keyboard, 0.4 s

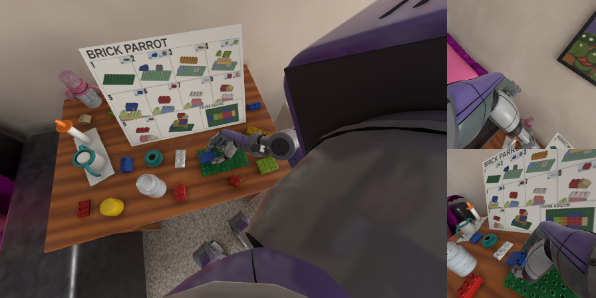R -36 494 196, -67 64 -38, -43 8 90, 14, tips 16 29 124, 15 70 125, 7 45 62, -10 44 55. L -481 85 -8, 37 39 84, 91 4 -42, 96, tips 15 12 123, 21 -106 124, 4 -106 125, -13 -107 122. Base. Head -40 66. Camera 549, 0 91 41, 100 0 0

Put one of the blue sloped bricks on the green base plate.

R> a3 f17 s1 x14 thumb -1 0 0
